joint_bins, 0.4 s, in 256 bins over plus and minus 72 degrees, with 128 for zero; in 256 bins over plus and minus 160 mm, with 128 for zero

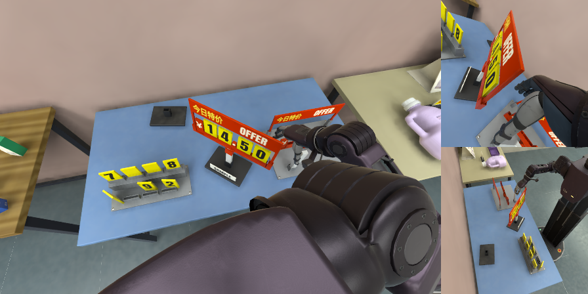R joints -50 30 47 144 53 -70 2, 239 -337 242, 0 0 -100, 100 0 0, 81, tips 13 -10 103, 18 89 104, 3 90 105, -11 90 102, -24 88 86. Torso joints 800. Base. Camera 106 -36 735, 42 -24 -87, -50 -87 0

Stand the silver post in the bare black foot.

128 129 133 118 137 132 123 255 128 128 128 128 128 128 128 128 128 128 128 128 128 128 128 128 128 128 128
